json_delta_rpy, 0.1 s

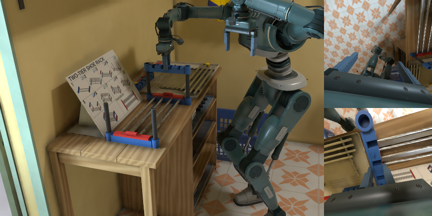R 494 -105 193, 0 1 -100, 60 80 1, 27. L 300 279 352, -1 0 -100, 48 -88 0, 110. Base. Camera 962 1593 784, -22 -88 -42, -96 27 -5

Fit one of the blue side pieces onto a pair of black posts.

{"right": {"position": {"x": 0.0, "y": 0.0, "z": -4.6}, "grip": 0.17}}
